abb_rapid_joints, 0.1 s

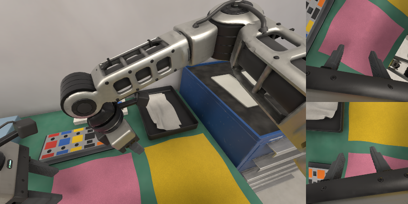R joints 103 11 -105 109 95 -96 -9, 356 -57 129, 9 -36 -93, -97 -24 0, 57. L joints 102 65 -107 138 -87 60 -4, 307 137 129, 6 -38 -92, -97 -24 4, 57. Torso joints 402. Base. Head -20 40. Camera 120 -29 465, 72 -26 -64, -34 -94 0
T_ROB_R: MoveAbsJ [103.1,11.2,-105.0,108.7,95.0,-96.0,-9.0], vmax, fine, tool0;
T_ROB_R: g_MoveTo 57.1;
T_ROB_L: MoveAbsJ [102.0,64.6,-106.5,138.4,-87.2,60.3,-3.8], vmax, fine, tool0;
T_ROB_L: g_MoveTo 56.9;
Set_torso [401.9];
Set_base [0.0,0.0,0.0];
Set_head [-20.1,40.0];

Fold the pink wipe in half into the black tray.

T_ROB_R: MoveAbsJ [101.0,7.5,-104.8,109.7,96.9,-95.8,2.6], vmax, fine, tool0;
T_ROB_L: MoveAbsJ [100.0,68.3,-107.7,138.0,-86.4,60.6,-15.4], vmax, fine, tool0;
Set_base [-0.1,0.0,0.0];
